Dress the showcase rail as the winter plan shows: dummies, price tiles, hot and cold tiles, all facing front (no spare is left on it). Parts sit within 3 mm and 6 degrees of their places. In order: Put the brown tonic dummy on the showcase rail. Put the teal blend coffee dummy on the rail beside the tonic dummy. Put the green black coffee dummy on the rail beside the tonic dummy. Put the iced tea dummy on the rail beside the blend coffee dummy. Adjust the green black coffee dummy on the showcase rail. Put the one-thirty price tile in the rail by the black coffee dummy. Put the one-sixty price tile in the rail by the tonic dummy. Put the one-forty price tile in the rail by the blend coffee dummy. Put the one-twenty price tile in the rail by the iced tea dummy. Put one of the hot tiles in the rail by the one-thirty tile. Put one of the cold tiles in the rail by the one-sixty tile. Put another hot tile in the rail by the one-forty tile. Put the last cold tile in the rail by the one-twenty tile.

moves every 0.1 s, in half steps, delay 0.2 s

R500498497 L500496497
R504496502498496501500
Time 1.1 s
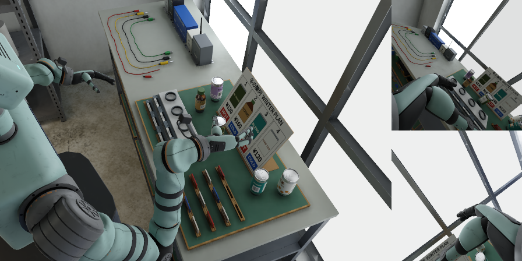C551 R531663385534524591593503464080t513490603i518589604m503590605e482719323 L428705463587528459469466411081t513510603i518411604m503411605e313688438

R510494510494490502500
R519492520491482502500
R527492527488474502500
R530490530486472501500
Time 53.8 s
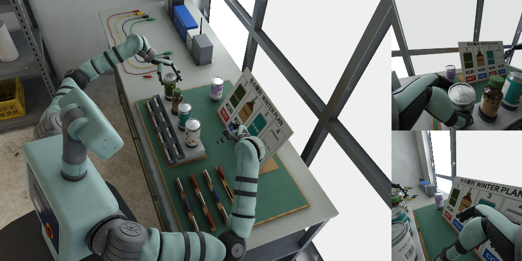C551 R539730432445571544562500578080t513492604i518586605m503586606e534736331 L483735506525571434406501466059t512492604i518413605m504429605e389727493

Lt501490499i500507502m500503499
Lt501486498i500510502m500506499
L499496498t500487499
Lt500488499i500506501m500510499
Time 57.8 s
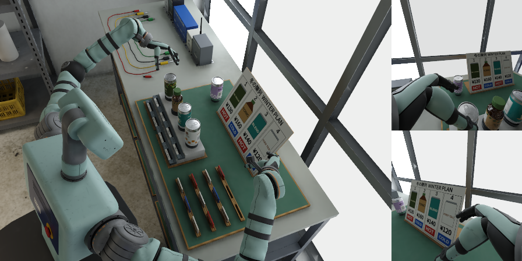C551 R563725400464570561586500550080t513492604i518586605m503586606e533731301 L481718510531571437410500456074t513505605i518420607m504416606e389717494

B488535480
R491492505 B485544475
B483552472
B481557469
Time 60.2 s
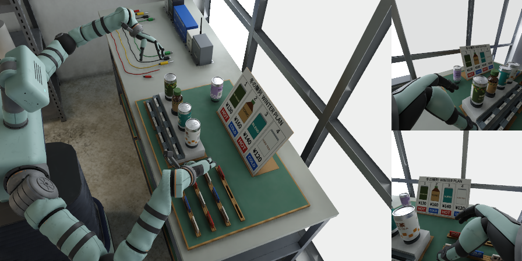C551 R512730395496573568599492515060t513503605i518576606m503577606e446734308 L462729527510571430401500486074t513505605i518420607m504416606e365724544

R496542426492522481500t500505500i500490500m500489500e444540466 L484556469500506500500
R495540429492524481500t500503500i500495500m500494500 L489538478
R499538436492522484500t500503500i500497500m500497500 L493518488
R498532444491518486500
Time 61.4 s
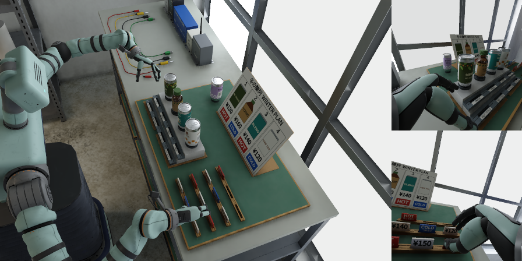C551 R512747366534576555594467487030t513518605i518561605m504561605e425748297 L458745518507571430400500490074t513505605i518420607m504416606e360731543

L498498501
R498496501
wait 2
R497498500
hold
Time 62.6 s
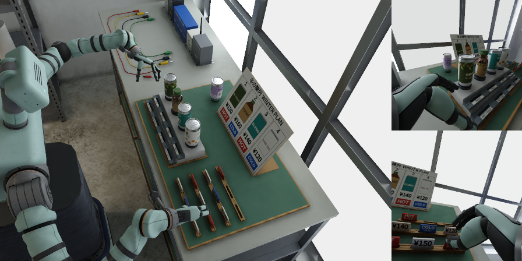C551 R512747367534576555594467487022t513526605i518561605m503561605e425748297 L458745518507571430400500490074t513505605i518420607m504416606e360731543

Rt502509498
hold
Rt501504499
hold
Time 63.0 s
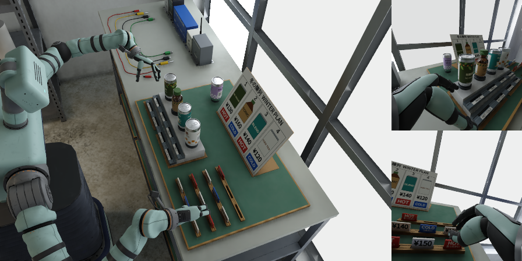C551 R512747367534576555594467487011t515537602i518561605m503561605e425748297 L458745518507571430400500490074t513505605i518420607m504416606e360731543

Rt500501500
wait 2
R494508484497492500500
R492522468497486500500
R490532459494480499500
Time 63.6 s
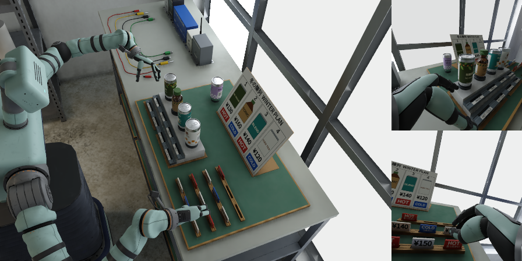C551 R512748366534576555594467488007t516541602i518561605m503561605e425748297 L458745518507571430400500490074t513505605i518420607m504416606e360731543

R488532458494478499500
R492528465496482498500
R495522475497486497500
R497512487
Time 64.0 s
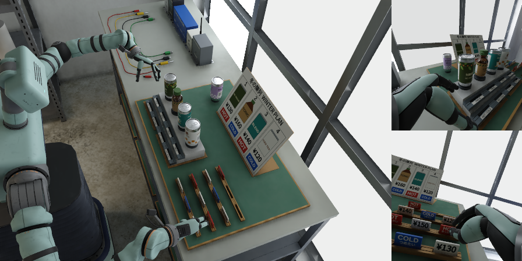C551 R510755358526578556594467503007t516541602i518561605m503561605e418744292 L458745518507571430400500490074t513505605i518420607m504416606e360731543

hold
R497496500498500501500
hold
hold
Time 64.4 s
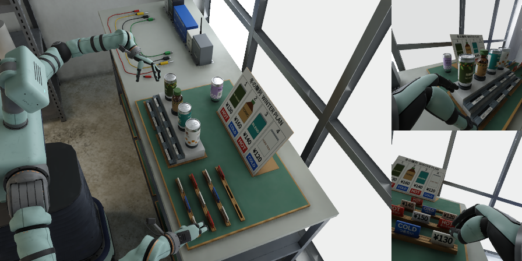C551 R510757356524579557594466507007t516541602i518561605m503561605e415743290 L459745518507571430400500490074t513505605i518420607m504416606e360731543

R496514508
R494532515500498500500
R493530514
R492520506
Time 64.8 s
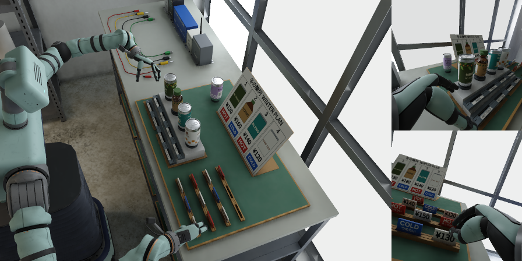C551 R510760357523579557594467508007t516541602i518561605m503561605e415743291 L458745518507571430400500490074t513505605i518420607m504416606e360731543

R494510502
L497496500
hold
hold
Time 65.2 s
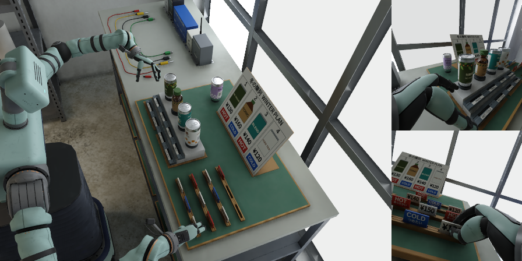C551 R509764358523579557594467509007t516541602i518561605m503561605e415747292 L458745518507571430400500490074t513505605i518420607m504416606e360731543

Rt501508495i500498500m500498500
Rt501508495
R497496500t502508495i500498500
Rt502508495i500498500
Rt501508495
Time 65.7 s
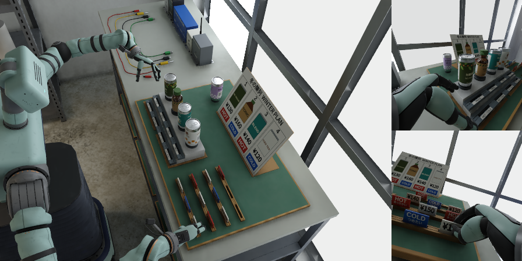C551 R509764358523579557594467509000t516547598i518560605m504560605e415747292 L458745518507571430400500490074t513505605i518420607m504416606e360731543

Rt500508494i501498500m500498500
Rt500508494m500497500
hold
Rt500507494
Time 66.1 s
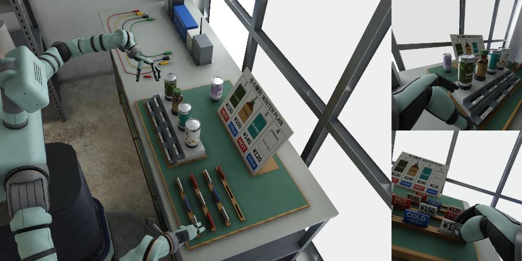C551 R509764358523579557594467509000t517551595i518561606m503560606e415747292 L458745518507571430400500490074t513505605i518420607m504416606e360731543

hold
hold
R498492501
R498484501
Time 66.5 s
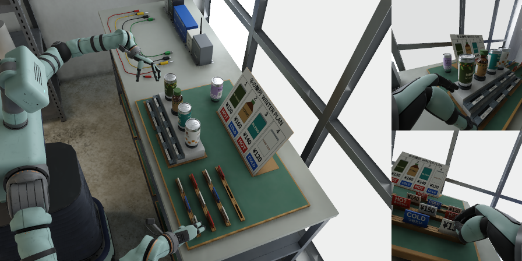C551 R509764358523579557594467509000t517554592i519562606m503561606e415747292 L458745518507571430400500490074t513505605i518420607m504416606e360731543

R498470501
R495456507
R485444528e518488503
R477438553
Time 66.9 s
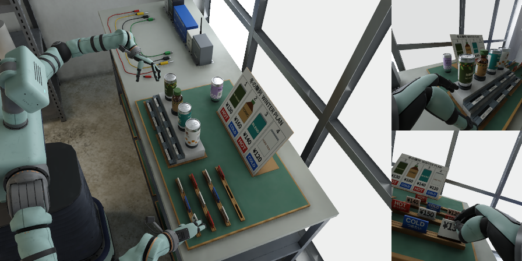C551 R509760359523579557594467508000t516555592i519562606m503561606e415745291 L459745518507571430400500490074t513505605i518420607m504416606e360731543

R470446574
R466458588
R464468595
R465476596e560520544
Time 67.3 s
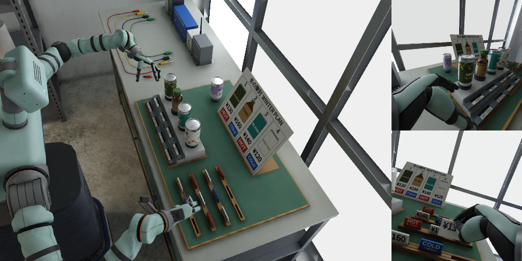C551 R504749372523579556594467508000t516555591i519562606m503561606e421743293 L458745518507571430400500490074t513505605i518420607m504416606e360731543

R465480596500498497500e564526556
R465484596e566524565
R465488599e567526577
R465490599499500498500
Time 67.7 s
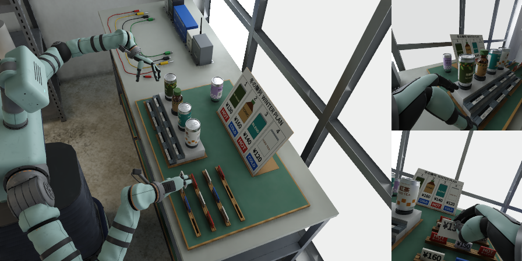C551 R496745393524579556593465509000t516555591i519562606m503561606e433746302 L459745518507571430400500490074t513505605i518420607m504416606e360731543

R467492598
R468494599499498498500
R469498598497498497500
R469500598
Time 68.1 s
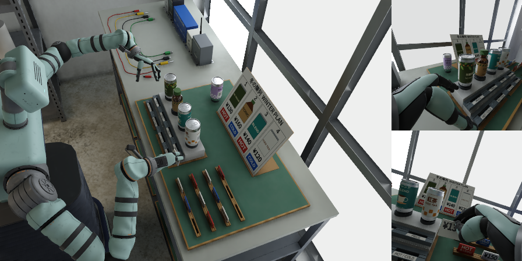C551 R489743415525579555593465509000t516555591i519562606m503561606e447752320 L458745519507571430400500490074t513505605i518420607m504416606e360731543

R469500598499500496500
R469500598499498496500
R469502598499498496500e507506603
R471504597498500494500e503498598
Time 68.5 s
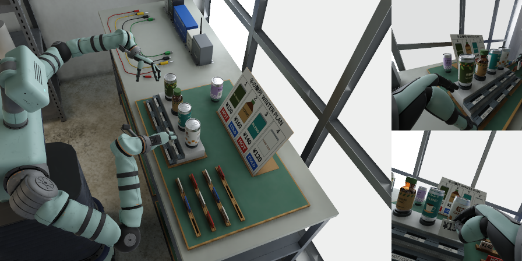C551 R483744438527580554592462510000t516555591i519562606m503561606e455757345 L458745519507571430400500490074t513505605i518420607m504416606e360731543

R474504597498500494500e498494595
R472504598498498494500e493488592
R472506598498500494500e489484587
R473508595498500494500e486478584
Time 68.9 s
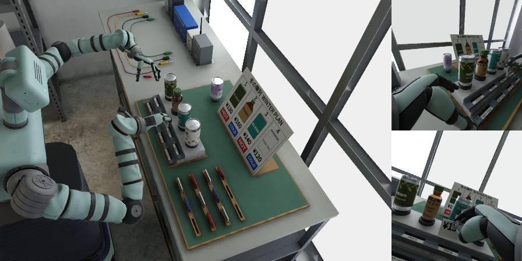C551 R477745463530580552590458512000t516555591i519562606m503561606e455757373 L458745519507571430400500490074t513505605i518420607m504416606e360731543

R474510594498498494500e484474581
R477510594496498493500e481472578
R479512588496500493500e479470572
R482516575498500494500e480472561
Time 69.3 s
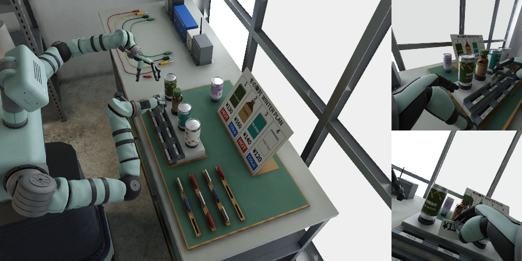C551 R471748482534580550588455513000t516555591i519562606m503561606e452753387 L458745519507571430400500490074t513505605i518420607m504416606e360731543

R488516551499500496500
R497516528500500497500
R500508510
R500502500
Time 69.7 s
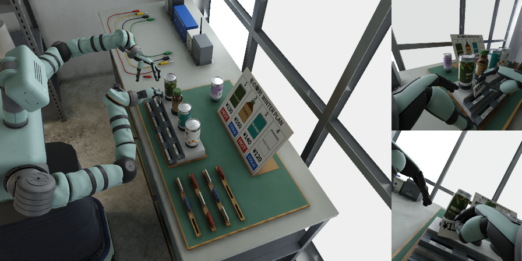C551 R468752498538579548586450514000t516555591i519562606m503561606e446748402 L458745519507571430400500490074t513505605i518420607m504416606e360731543

hold
hold
hold
hold
R499496496
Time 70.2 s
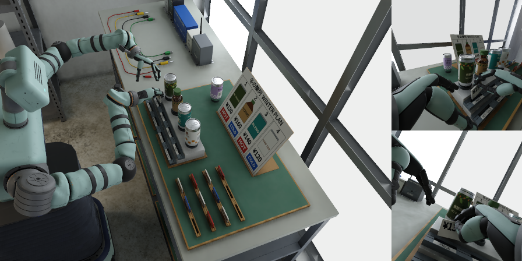C551 R468753498538579548586451514000t516555591i519562606m503561606e446748402 L458745519507571430400500490074t513505605i518420607m504416606e360731543

R501496494
hold
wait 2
R493504498501506489500
R487512500500512482500
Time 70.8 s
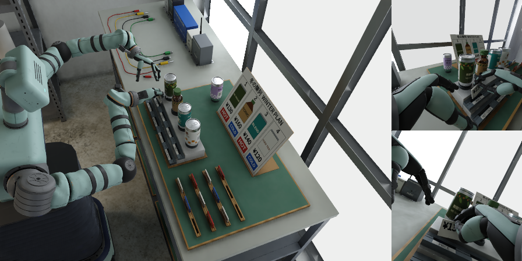C551 R469753498538579548586451514000t516555591i519562606m503561606e446748402 L458745519507571430400500490074t513505605i518420607m504416606e360731543

R490510500500508487500
R497508500502504496500
R499508498
R499508498504500502500
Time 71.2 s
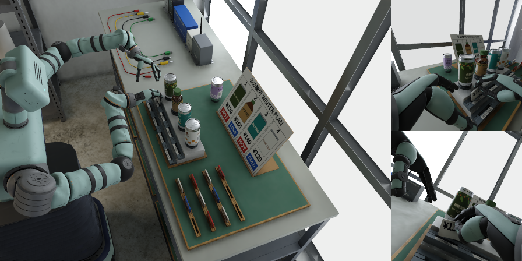C551 R467755498547575546582443509000t516555591i519562606m503561606e444749404 L458745519507571430400500490074t513505605i518420607m504416606e360731543

R497508497509500505500
R501508494515500506500
R502504493519500507500e507506486
R501502492519500510500
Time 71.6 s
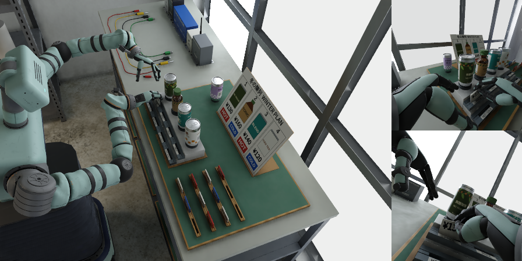C551 R467757499546574549583444506000t516555591i519562606m503561606e443751403 L458745519507571430400500490074t513505605i518420607m504416606e360731543

hold
R500496497504500502500
hold
hold
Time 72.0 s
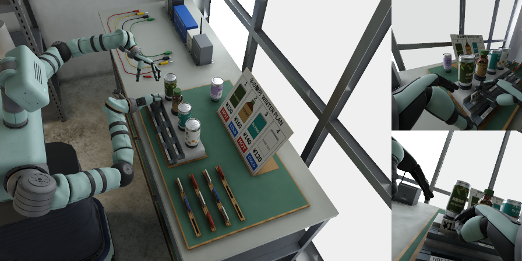C551 R468758498542571557586449500000t516555591i519562606m503561606e444753400 L458745519507571430400500490074t513505605i518420607m504416606e360731543

Rt498494504i500499500m500499499
Rt498493505i500499500m500500499
Rt498492505i500499500
Rt498492505i500501500
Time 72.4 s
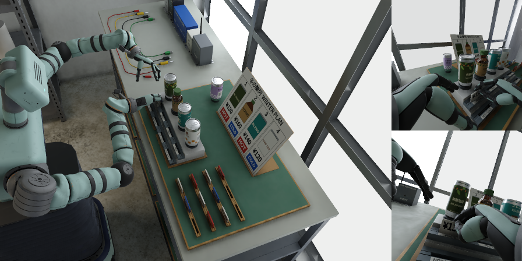C551 R468758498542570558586449500000t516554592i519562606m503561606e444753400 L458745519507571430400500490074t513505605i518420607m504416606e360731543

Rt499497502i500501500m500499499
Rt500500501
Rt500499502m500499500
hold
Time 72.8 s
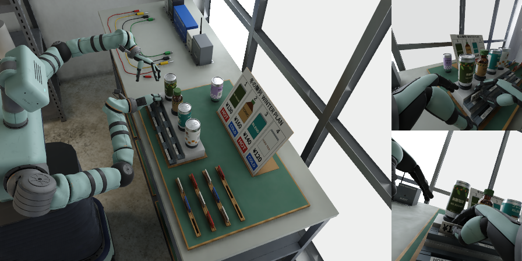C551 R468758498542570558586449500004t514545598i519563606m503561605e444753400 L458745519507571430400500490074t513505605i518420607m504416606e360731543

Rt500499501
hold
hold
R499492496
R501486494
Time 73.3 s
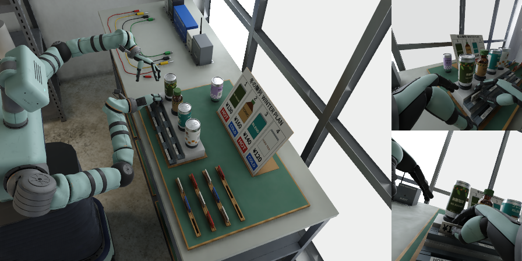C551 R468758498542570558586449500004t513545599i519563606m503560605e444753400 L458745519507571430400500490074t513505605i518420607m504416606e360731543

R502480493
R503472487
R507470468
R514476447500498503500e525506458
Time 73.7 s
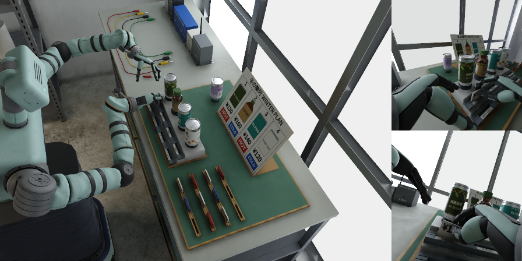C551 R468756497542570558586449500004t513544599i519563606m503560605e444753400 L458745519507571430400500490074t513505605i518420607m504416606e360731543

R521484425499498506500t500499501e531512438
R526490409499498506500t500498501e530518423
R528496402498498504500t500498501e526518416
R528498402497498505500t500498501e523514411
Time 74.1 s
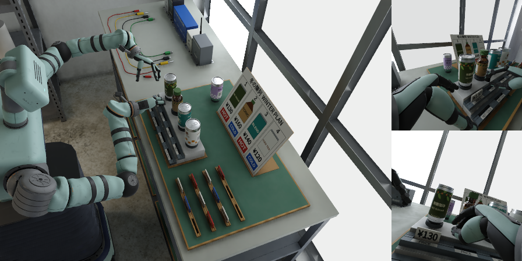C551 R473751482539572558588452501005t513544600i519563606m503560605e450756387 L458745519507571430400500490074t513505605i518420607m504416606e360731543

R526500403498498507500e518510409
R525502401499498506500e515506405
R525504401499498506500e511500400
R525504401498500507500e507492398
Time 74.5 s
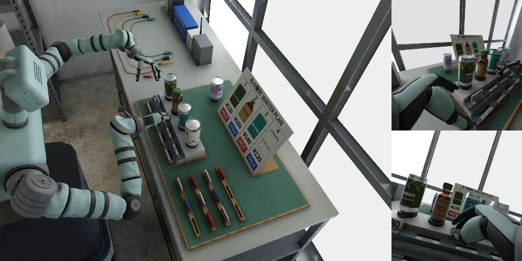C551 R478752461535574558589455504007t513542601i519563606m503560605e454759366 L458745519507571430400500490074t513505605i518420607m504416606e360731543

R524504400498500507500e503486397
R524502400497498505500e496480392
R524502400497498505500e489472390
R522502401499498506500e482462390
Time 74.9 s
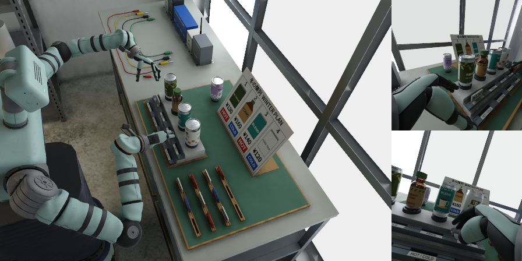C551 R483753442531576557591459505007t513542601i519563606m503560605e455757349 L458745519507571430400500490074t513505605i518420607m504416606e360731543

R522502401e475454391
R523502403498500504500
R523502403498500504500
R525504404498498504500
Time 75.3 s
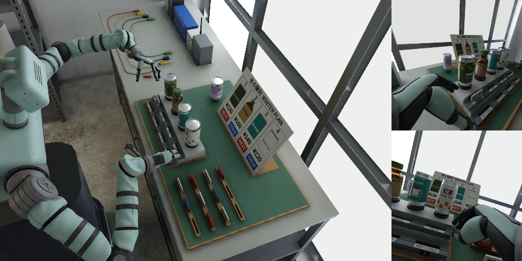C551 R488754420528577557592462507007t513542601i519563606m503560605e451749324 L458745519507571430400500490074t513505605i518420607m504416606e360731543

R524506410e455430423
R523506421500500503500
R518508443500500503500
R512510464498500501500
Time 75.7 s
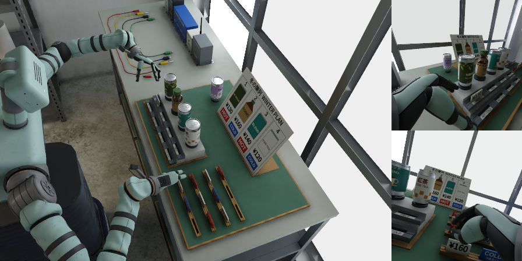C551 R494756400525579557593465508007t513542601i519563606m503560605e441735303 L458745518507571430400500490074t513505605i518420607m504416606e360731543

R506506479
hold
hold
hold
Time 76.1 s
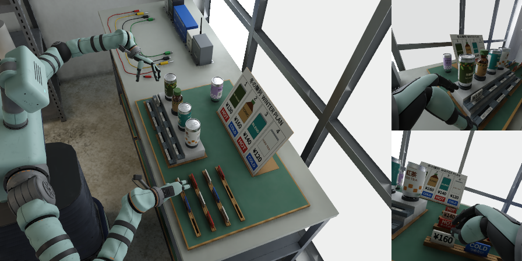C551 R496758393524579556594466508007t513542601i519563606m503560605e436728297 L458745518507571430400500490074t513505605i518420607m504416606e360731543

hold
hold
R497498503
hold
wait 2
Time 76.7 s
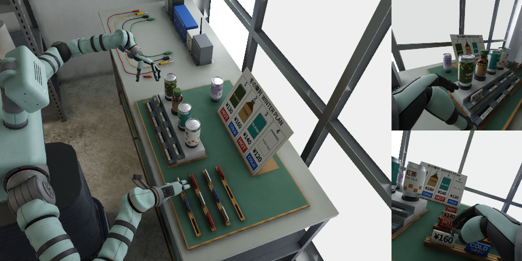C551 R496758393524579556594466508007t513542601i519563606m503560605e436728297 L458745518507571430400500490074t513505605i518420607m504416606e360731543

R495514504
R495528509501500502500
R495528509
R495520507
R495510504
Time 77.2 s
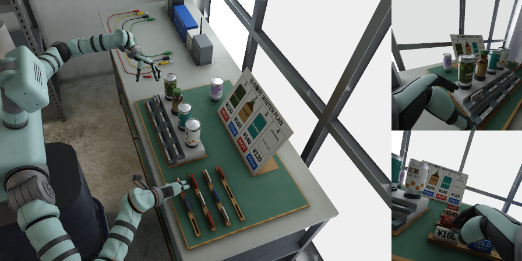C551 R496761395523579556594466508007t513542601i519563606m503560605e436732298 L458745518507571430400500490074t513505605i518420607m504416606e360731543

hold
hold
hold
Rt502508496i499496500m500499500
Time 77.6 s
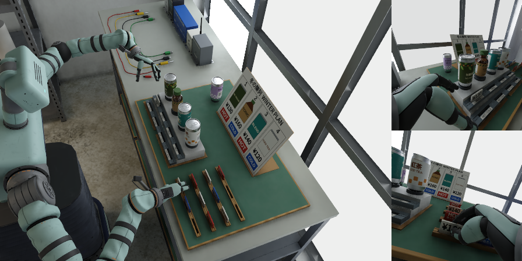C551 R495764396523579557594467508007t513542601i519563606m503560605e436736299 L458745518507571430400500490074t513505605i518420607m504416606e360731543

hold
Rt502508495i499495499
Rt502508495i499496499m500499500
Rt502508495i500495499m500498500
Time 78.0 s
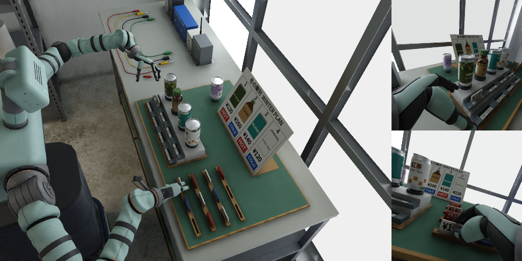C551 R495764396523579557594467508001t514547599i518560606m503560605e436736299 L458745519507571430400500490074t513505605i518420607m504416606e360731543

Rt502508495i500495499m500497499
Rm500496499
hold
Ri500496499
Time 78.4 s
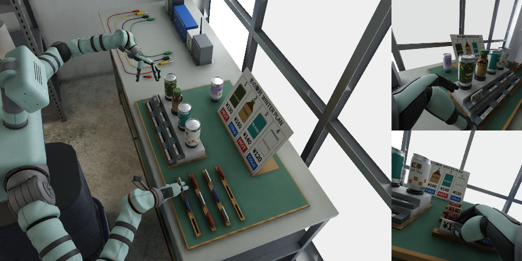C551 R495764396523579557594467508000t515549597i518560606m503560606e436736299 L458745518507571430400500490074t513505605i518420607m504416606e360731543

hold
hold
R499492498
R497484500
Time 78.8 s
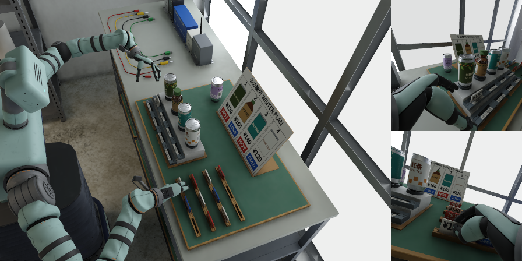C551 R495764396523579557594467508000t515550597i518560606m503559606e436736299 L458745518507571430400500490074t513505605i518420607m504416606e360731543

R497470503
R496458514499500498500
R489456543497498497500e536506535
R482464575497498497500e554532562
